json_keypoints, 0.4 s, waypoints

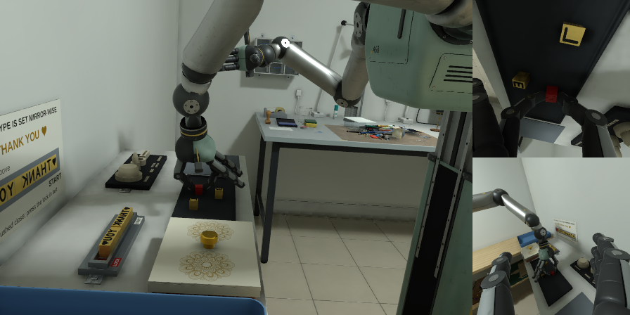R 454 -292 1124, 47 88 -7, 87 -47 -12, 126, tips 0 -75 145, 23 74 147, 0 74 147, -23 74 147. L 520 -56 829, -9 -34 -94, 99 6 -11, 15, tips 0 17 145, 23 -102 129, 0 -15 147, -23 -102 129. Base. Camera 474 819 1152, -5 -96 -27, -100 3 7
{"right": {"points": [397.9, -397.9, 1132.2, 390.5, -257.6, 1132.8, 517.9, -327.0, 1115.0], "thumb": [0.0, -75.3, 145.1], "index": [23.0, 73.6, 146.7], "middle": [0.0, 73.6, 146.7], "ring": [-23.0, 73.6, 146.7]}, "left": {"points": [530.0, -15.7, 942.0, 536.8, -54.9, 827.4, 502.3, -57.1, 831.4], "thumb": [0.0, 17.1, 144.9], "index": [23.0, -102.4, 129.4], "middle": [0.0, -15.4, 146.9], "ring": [-23.0, -102.1, 129.3]}, "base": [0.0, 0.0, 0.000]}

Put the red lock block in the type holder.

{"right": {"points": [397.9, -397.8, 1132.3, 390.6, -257.5, 1132.8, 518.0, -326.9, 1115.1]}, "left": {"points": [530.1, -14.9, 962.1, 529.9, -54.6, 848.4, 509.7, -56.0, 850.7], "thumb": [0.0, 9.9, 142.0], "index": [23.0, -92.6, 137.6], "middle": [0.0, -1.3, 141.4], "ring": [-23.0, -92.4, 137.3]}}
